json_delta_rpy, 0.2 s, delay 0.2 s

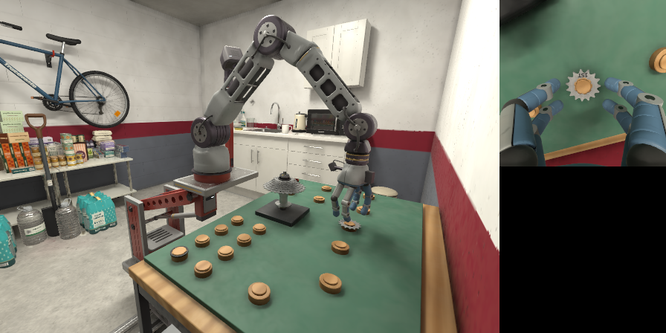R 861 21 68, 0 0 -100, 35 94 0, 62, tips 19 -39 146, 18 39 146, -18 39 146, -18 -39 146. Camera 994 -657 359, -59 77 -24, 80 61 1

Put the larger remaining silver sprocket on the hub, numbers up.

{"arm": {"position": {"x": 1.1, "y": 0.7, "z": -14.1}, "grip": 0.50}}
